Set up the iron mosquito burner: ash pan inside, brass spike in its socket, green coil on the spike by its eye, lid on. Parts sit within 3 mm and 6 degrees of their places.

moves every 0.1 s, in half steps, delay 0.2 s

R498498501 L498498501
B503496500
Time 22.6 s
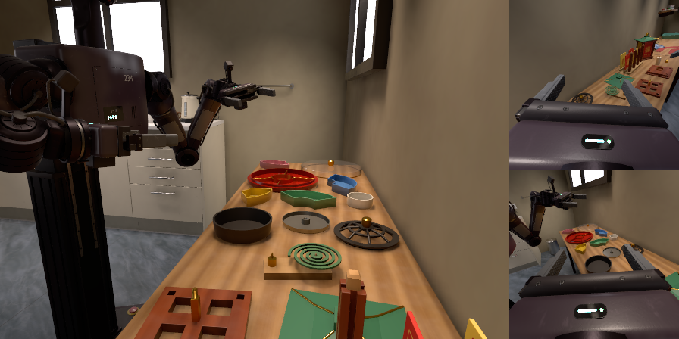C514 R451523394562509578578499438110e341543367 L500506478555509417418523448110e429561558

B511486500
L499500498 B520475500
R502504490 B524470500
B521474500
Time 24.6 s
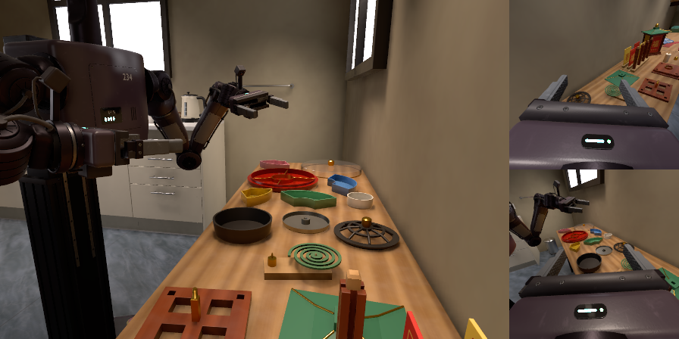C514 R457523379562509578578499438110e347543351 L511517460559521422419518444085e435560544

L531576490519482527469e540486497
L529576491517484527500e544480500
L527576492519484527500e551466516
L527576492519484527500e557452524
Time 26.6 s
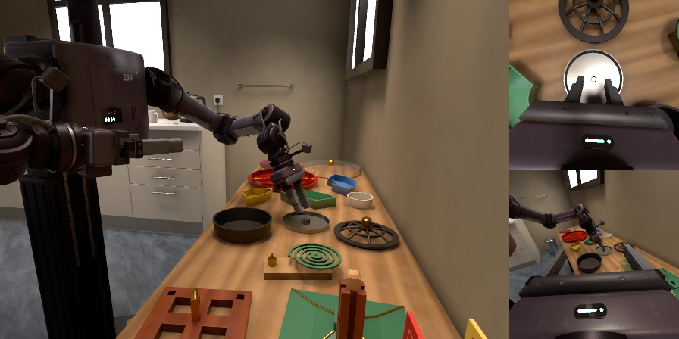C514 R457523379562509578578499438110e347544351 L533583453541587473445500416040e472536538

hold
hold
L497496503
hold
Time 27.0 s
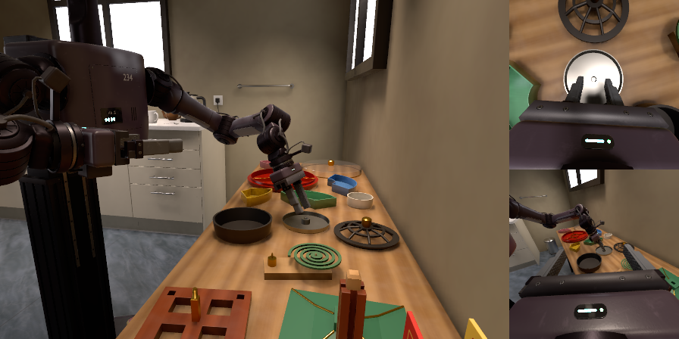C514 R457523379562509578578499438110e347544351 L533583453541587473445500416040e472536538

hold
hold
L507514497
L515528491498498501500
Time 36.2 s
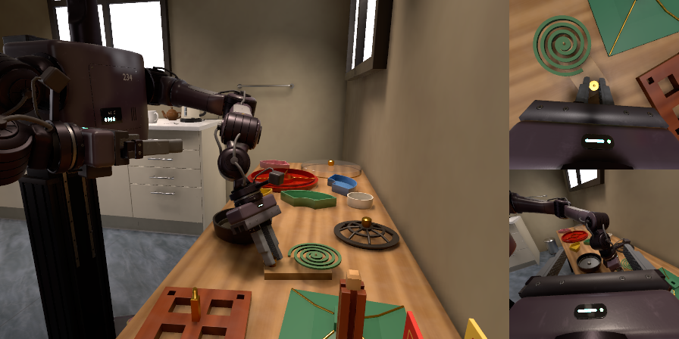C514 R457523378562509578578499438110e347544352 L508585391539586468436500423016e486514488

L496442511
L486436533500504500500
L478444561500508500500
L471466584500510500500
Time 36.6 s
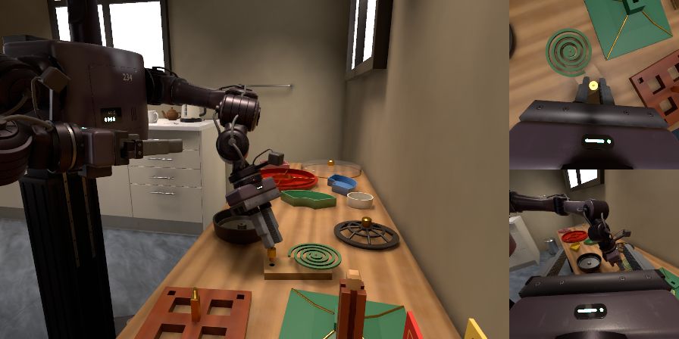C514 R456523378562509578578499438110e347543352 L507574394539586467435500424014e488509491

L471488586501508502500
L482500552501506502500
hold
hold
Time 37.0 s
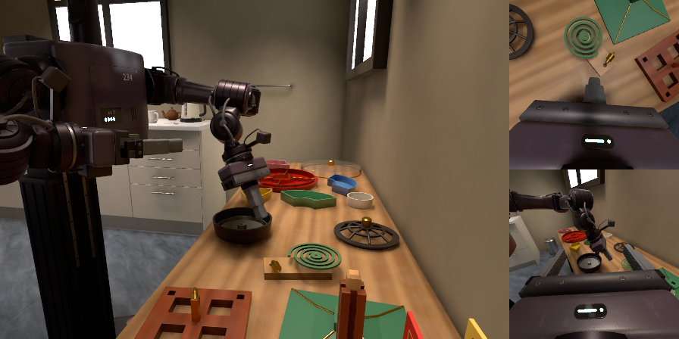C514 R456522379562509578578499438110e347543352 L501569409536586465431500428000e490508506

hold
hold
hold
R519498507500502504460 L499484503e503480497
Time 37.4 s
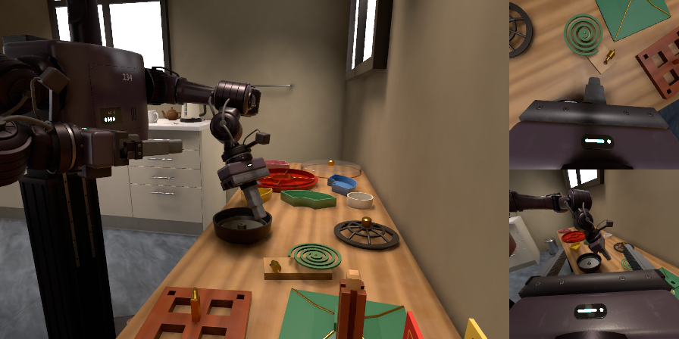C514 R456523378562509578578499438110e347543351 L501570408536586465430500428000e490508505

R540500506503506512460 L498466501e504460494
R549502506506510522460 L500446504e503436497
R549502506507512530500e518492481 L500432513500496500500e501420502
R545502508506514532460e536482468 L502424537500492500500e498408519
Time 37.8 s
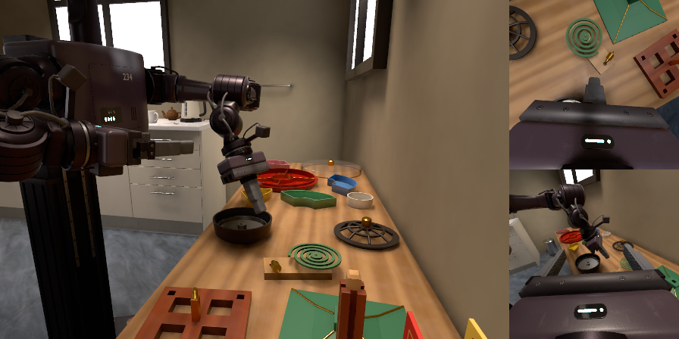C514 R465523379564514575575510434096e351542348 L502561409536586465431500428000e490500505

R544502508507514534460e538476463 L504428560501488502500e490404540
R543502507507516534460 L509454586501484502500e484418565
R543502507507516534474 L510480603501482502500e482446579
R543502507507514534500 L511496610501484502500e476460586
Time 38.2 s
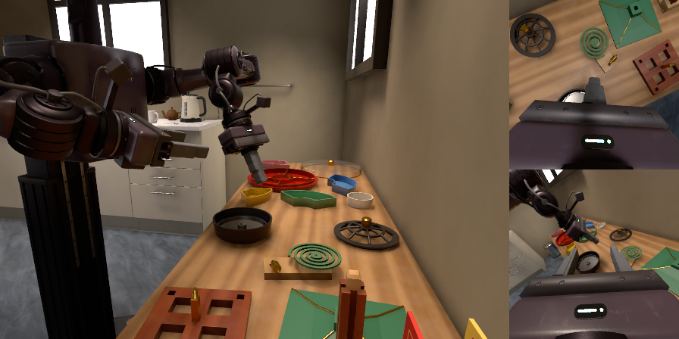C514 R474524380567526570564529429046e359537341 L503549420539587468437500422000e488480514

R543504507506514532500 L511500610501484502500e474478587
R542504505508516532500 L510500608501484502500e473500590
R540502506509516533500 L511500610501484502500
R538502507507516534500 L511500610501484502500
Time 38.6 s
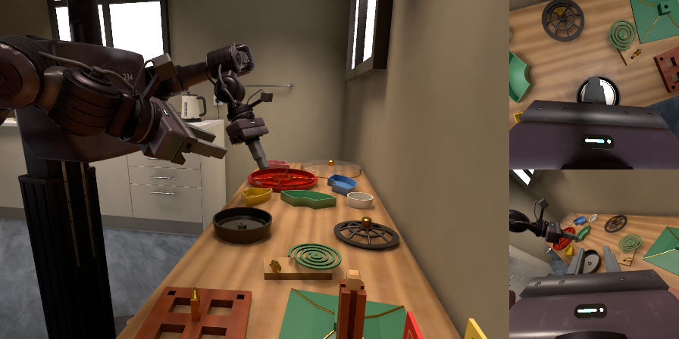C514 R485525381566540564543550424034e370528334 L505549447542587474448499414000e482475534

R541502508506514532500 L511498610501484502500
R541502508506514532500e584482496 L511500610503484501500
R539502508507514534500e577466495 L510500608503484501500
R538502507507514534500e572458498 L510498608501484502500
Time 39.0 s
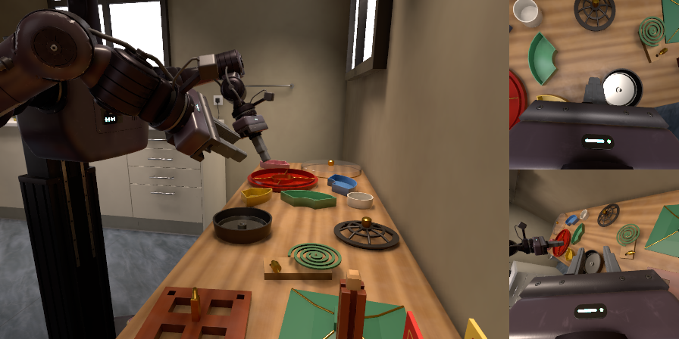C514 R495526383560554559520562424034e386525332 L508549471543588480459499409000e472481555

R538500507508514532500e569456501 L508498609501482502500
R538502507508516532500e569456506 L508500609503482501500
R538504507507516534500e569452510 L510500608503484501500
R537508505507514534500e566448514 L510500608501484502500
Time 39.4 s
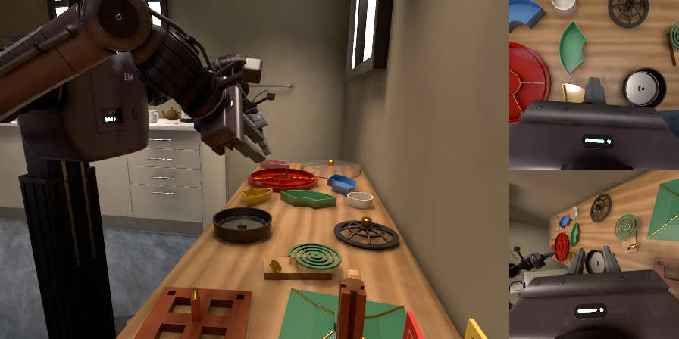C514 R502527384553563557498568426034e401515332 L509549491544588485470499405000e456489571

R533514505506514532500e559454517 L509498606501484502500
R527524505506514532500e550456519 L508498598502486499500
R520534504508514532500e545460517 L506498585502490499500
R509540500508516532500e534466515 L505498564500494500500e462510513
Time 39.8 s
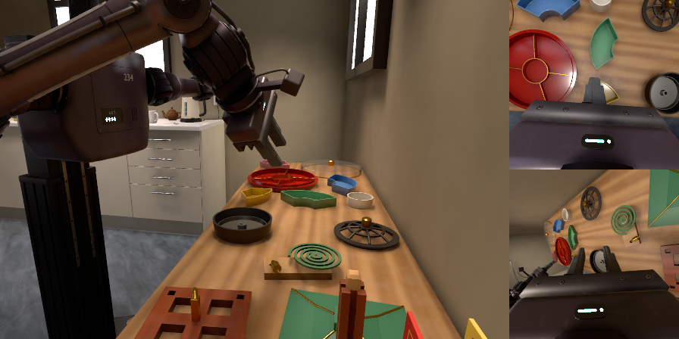C514 R510531385541573555472567431034e413505336 L511549514545589491481500402000e439499579

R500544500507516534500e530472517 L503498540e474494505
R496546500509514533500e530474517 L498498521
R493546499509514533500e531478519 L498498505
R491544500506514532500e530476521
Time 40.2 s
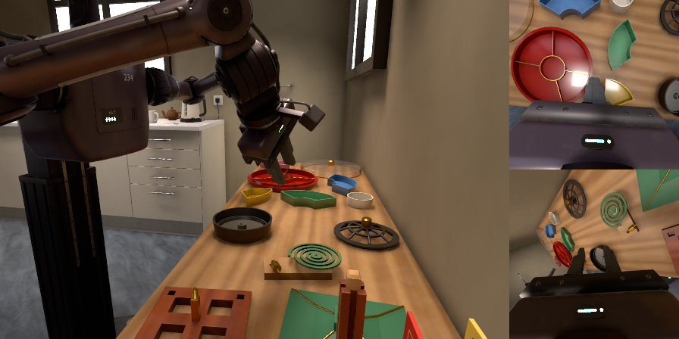C514 R512540386528578556448561440034e420498339 L512549525545589492483499401000e431501581

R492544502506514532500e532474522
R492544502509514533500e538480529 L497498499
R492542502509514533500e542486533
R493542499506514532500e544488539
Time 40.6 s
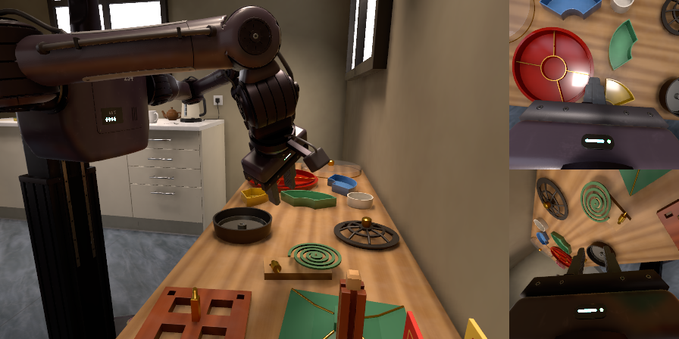C514 R510550386513580558428548450034e426493344 L512549525545589492483499401000e431501581

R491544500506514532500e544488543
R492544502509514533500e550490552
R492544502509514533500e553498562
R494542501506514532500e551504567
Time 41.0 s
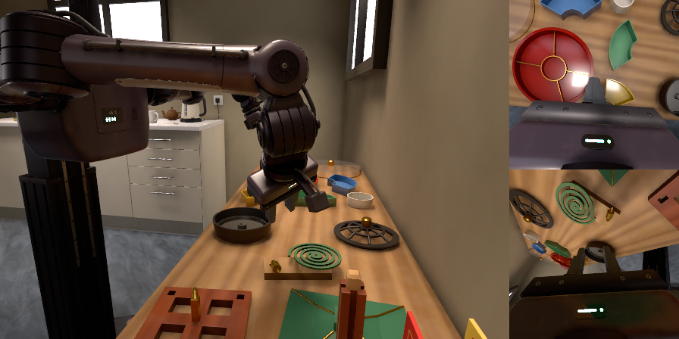C514 R509560386499578562413530461034e435491353 L513549525545589492483500401000e431501581

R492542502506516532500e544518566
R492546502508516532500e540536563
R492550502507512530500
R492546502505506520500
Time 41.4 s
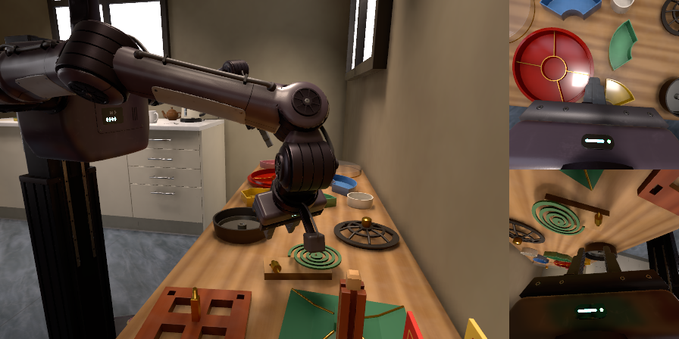C514 R509570386488573567404509473034e444494366 L513549525545589492483499401000e431501581

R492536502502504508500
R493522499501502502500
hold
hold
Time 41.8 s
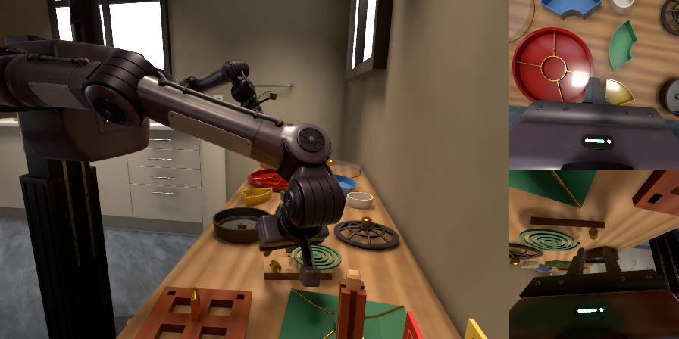C514 R508578386483571569403500476034e447501371 L513549525545589492483499401000e431501581

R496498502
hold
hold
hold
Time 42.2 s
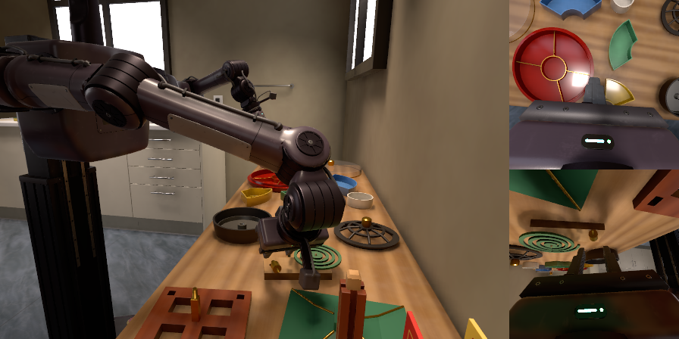C514 R508578387483571569403500476034e447502371 L513549525545589492483499401000e431501581

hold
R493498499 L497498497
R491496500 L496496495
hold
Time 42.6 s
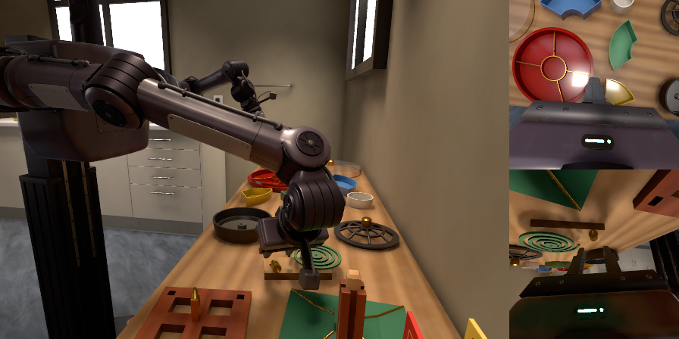C514 R508578387483571569403500476034e447501371 L512549525545589492483499401000e431501581

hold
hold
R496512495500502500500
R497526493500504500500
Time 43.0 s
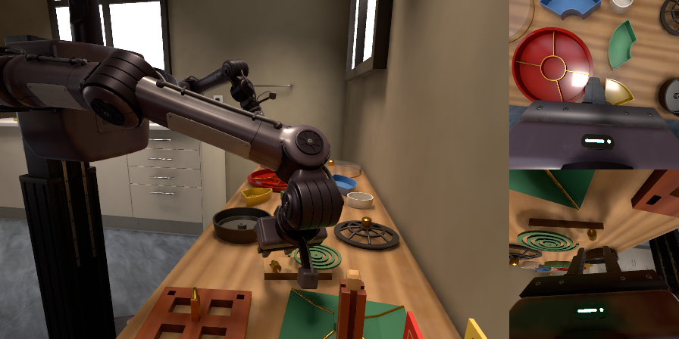C514 R508578387483571569403500476034e446501371 L512549524545589492483499401000e431501581

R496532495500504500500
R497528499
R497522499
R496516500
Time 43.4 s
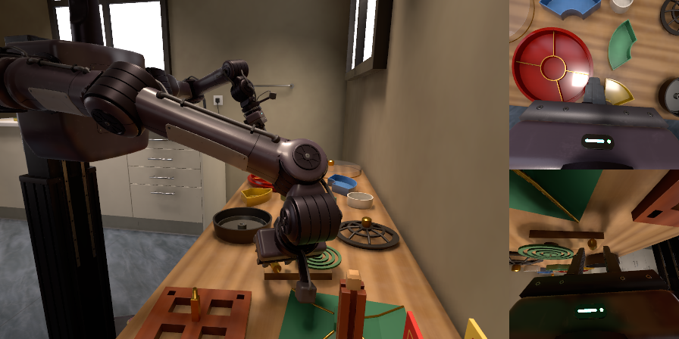C514 R508584386484571569402500478034e446506371 L512549524545589492483499401000e431501581

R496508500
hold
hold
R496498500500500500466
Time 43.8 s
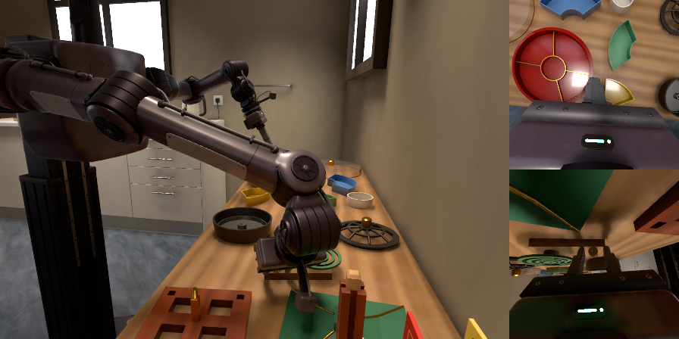C514 R508587386484571569402500478034e446508372 L512549524545589492483499401000e431501581

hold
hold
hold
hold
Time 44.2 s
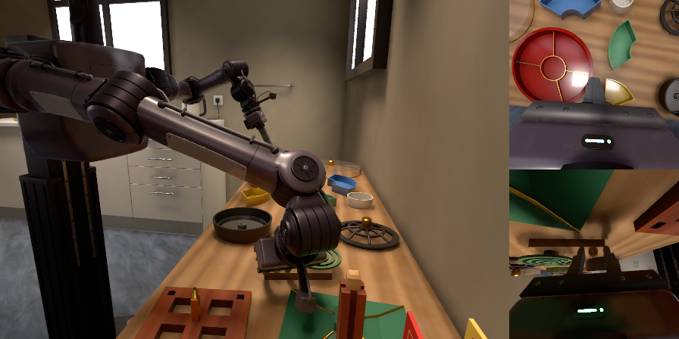C514 R508587386484571569402500478021e446508372 L512549524545589492483499401000e431501581

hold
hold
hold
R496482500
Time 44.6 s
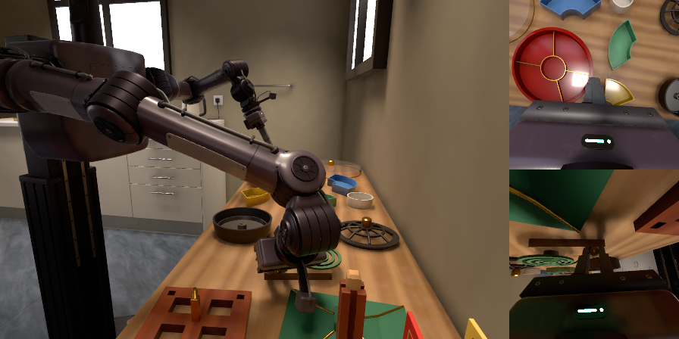C514 R508587386484571569402500478017e446508372 L512549524545589492483499401000e431501581

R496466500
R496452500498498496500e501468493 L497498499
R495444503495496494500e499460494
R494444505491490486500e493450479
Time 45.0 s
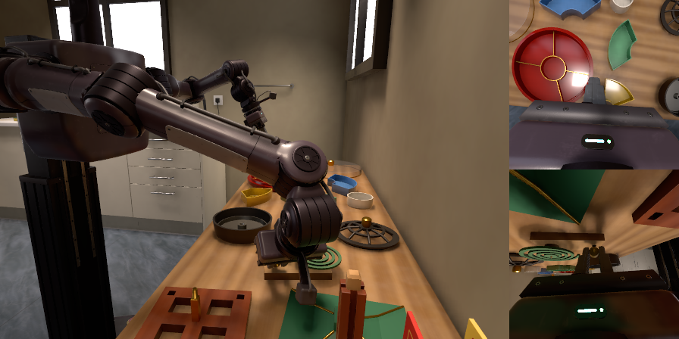C514 R508581386485571569403501477017e446503370 L512549524545589492483499401000e431501581

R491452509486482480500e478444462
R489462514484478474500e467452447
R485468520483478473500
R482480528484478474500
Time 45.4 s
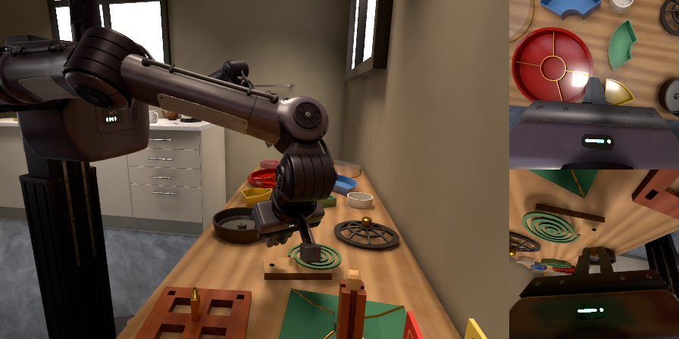C514 R507570388489580558408514464017e441491361 L512549524545589492483499401000e431501581

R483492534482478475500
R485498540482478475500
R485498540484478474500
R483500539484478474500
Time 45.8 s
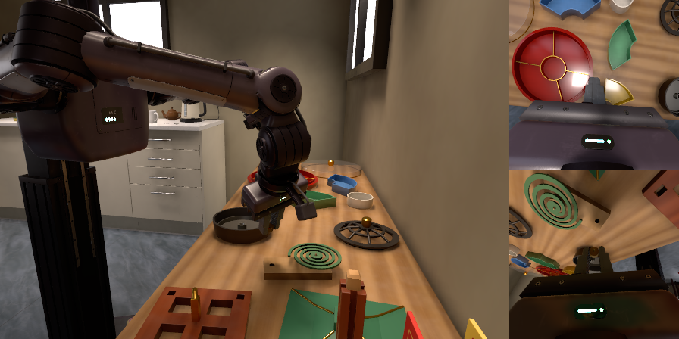C514 R504568396496589546419524446017e433488352 L512549524545589492483499401000e431501581

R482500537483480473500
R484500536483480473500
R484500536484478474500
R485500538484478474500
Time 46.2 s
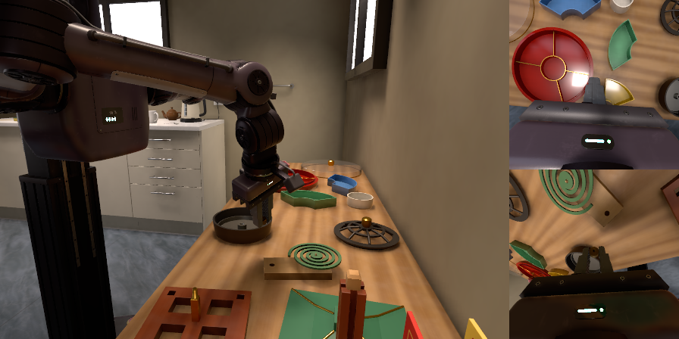C514 R501568403507593535433531433017e429486348 L512549524545589492483499401000e431501581

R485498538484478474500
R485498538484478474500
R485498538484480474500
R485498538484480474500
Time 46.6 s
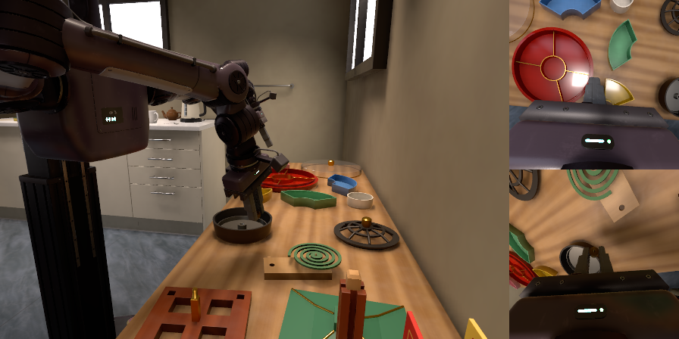C514 R498569413522594525454533417017e428484347 L512549524545589492483499401000e431501581

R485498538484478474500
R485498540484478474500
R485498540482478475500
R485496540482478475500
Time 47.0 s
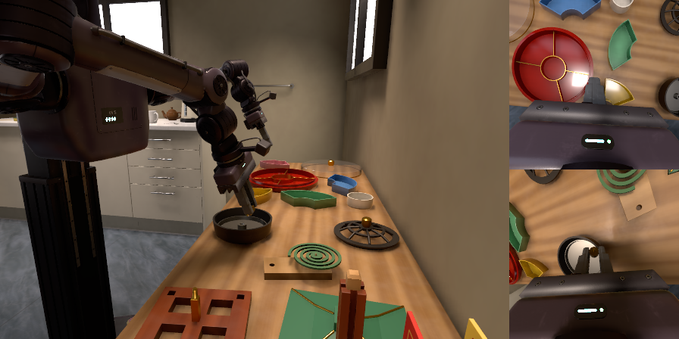C514 R495568421537591518474528408017e430482349 L512549524545589492483499401000e431501581

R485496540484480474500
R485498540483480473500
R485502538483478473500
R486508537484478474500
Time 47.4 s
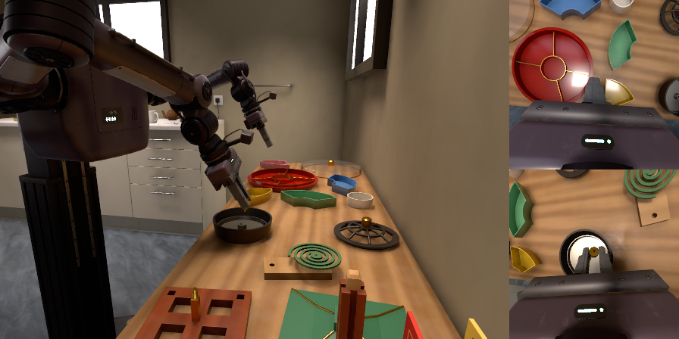C514 R492568429550585513492520402017e434480355 L512549524545589492483499401000e431501581

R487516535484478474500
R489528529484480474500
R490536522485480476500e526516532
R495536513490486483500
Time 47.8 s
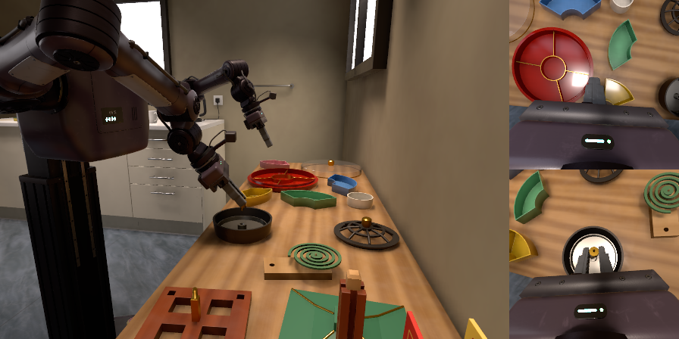C514 R490572437564576513511507401017e440482361 L512549524545589492483499401000e432501581

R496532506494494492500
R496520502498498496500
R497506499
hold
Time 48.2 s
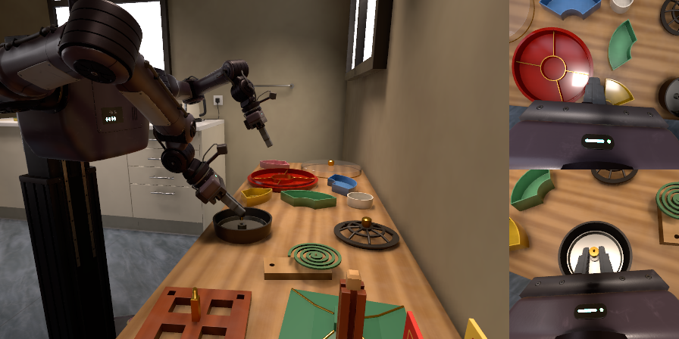C514 R490579439570571513518500402017e443485365 L512549524545589492483499401000e432500581

hold
hold
hold
R499498498
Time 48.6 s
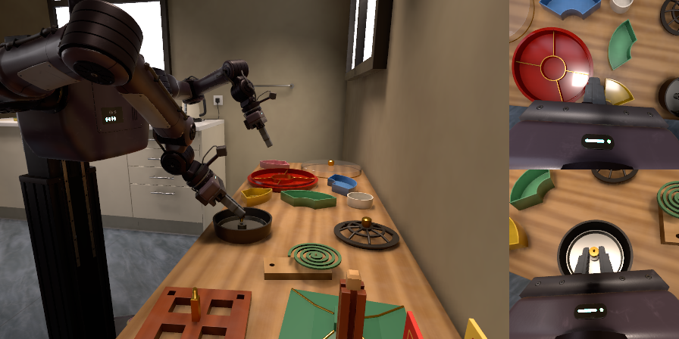C514 R490579439570571513518501402017e443485365 L512549524545589492483499401000e431500581

hold
hold
hold
R498498501494500501500
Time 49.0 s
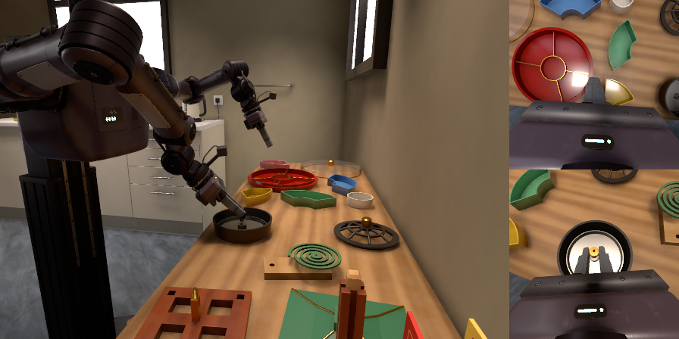C514 R490579439570571513518501402017e443485365 L512549524545589492483499401000e431500581

R498498501491500500500
R498498501493500499500
hold
R497496499
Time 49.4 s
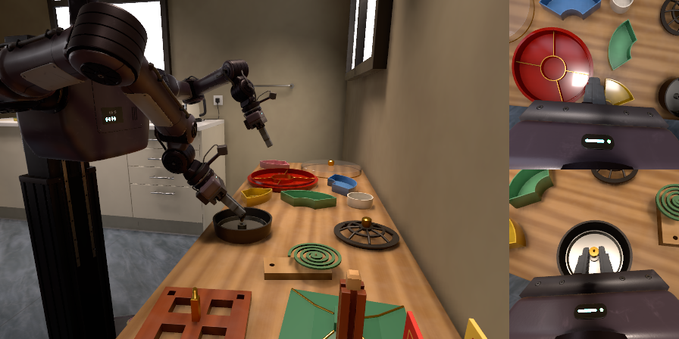C514 R490579439570571510518496402017e444486368 L512549524545589492483499401000e431500581

hold
hold
hold
R498500501
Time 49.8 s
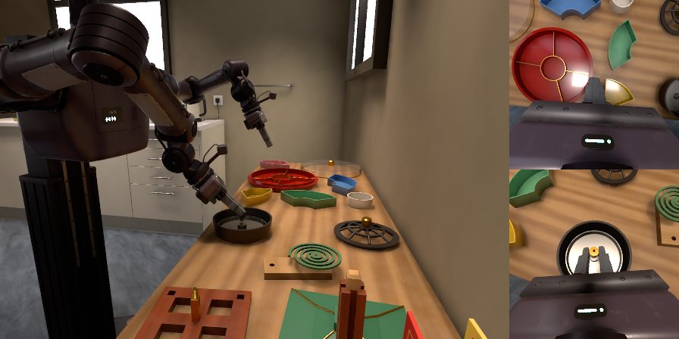C514 R490579439570571510518496402017e444486368 L512549524545589492483499401000e432500581

R498504501
R498508501
R498508501
R497508499
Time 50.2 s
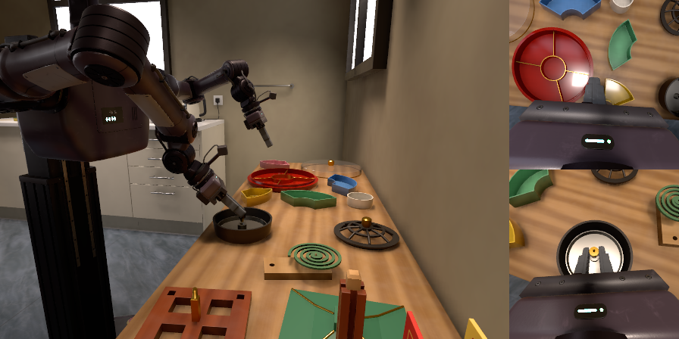C514 R490580440570571510518496402017e445486368 L512549524545589492483499401000e432500581

R497510497
R497510497
R497510499
R500510500
